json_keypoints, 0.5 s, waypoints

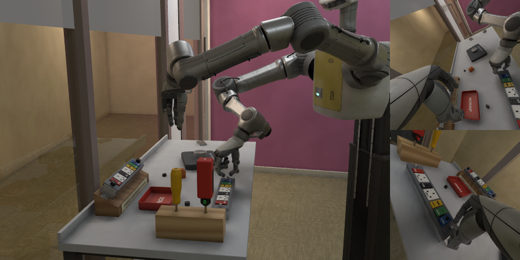R 532 42 852, 1 -1 -100, 98 18 1, 6, tips 17 35 122, 19 67 123, 7 47 78, -11 43 70. L 735 202 1093, 0 0 -100, -17 99 0, 53, tips 13 -16 134, 25 -86 135, 7 -85 136, -11 -44 71. Base. Camera 879 1396 1325, -16 -96 -21, -99 17 -2
{"right": {"points": [531.5, 43.2, 971.6, 519.6, 40.2, 851.6, 545.0, 44.8, 851.7], "thumb": [17.1, 34.7, 121.7], "index": [18.8, 66.7, 123.5], "middle": [6.5, 46.6, 78.1], "ring": [-10.9, 43.5, 70.0]}, "left": {"points": [735.1, 201.8, 1212.6, 728.8, 237.8, 1092.5, 741.5, 165.5, 1092.6], "thumb": [12.9, -15.9, 134.2], "index": [25.5, -85.7, 135.5], "middle": [7.1, -85.5, 135.7], "ring": [-10.7, -43.6, 71.5]}, "base": [0.0, 0.0, 0.000]}

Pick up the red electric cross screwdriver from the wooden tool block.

{"right": {"points": [531.7, 43.3, 991.6, 518.7, 40.0, 871.5, 546.3, 45.1, 871.6], "thumb": [16.9, 32.8, 121.8], "index": [18.4, 68.3, 123.5], "middle": [6.5, 46.6, 79.7], "ring": [-10.9, 43.2, 71.1]}, "left": {"points": [734.8, 202.0, 1212.5, 729.0, 238.2, 1092.5, 741.5, 165.5, 1092.6], "thumb": [13.1, -15.2, 134.2], "index": [25.5, -86.4, 135.5], "middle": [7.1, -85.4, 135.7], "ring": [-10.7, -43.5, 70.8]}, "base": [-0.1, 0.1, 0.001]}
